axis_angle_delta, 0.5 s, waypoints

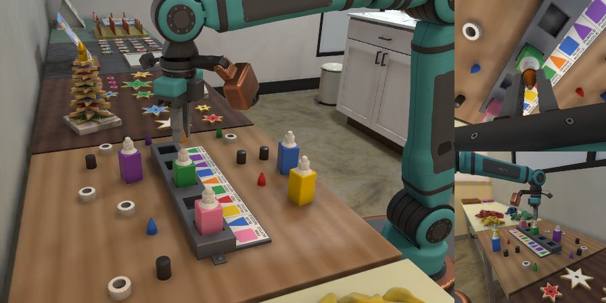R 717 106 142, 0 -1 -100, -50 -86 0, 17. Base. Camera 717 821 454, -11 -89 -44, -99 12 2

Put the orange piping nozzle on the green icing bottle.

position: -0.3 0.4 -0.5; rotation: 0.62 0.41 -0.66 0.7; gripper: 1.5
base: 0.0 0.0 0.0
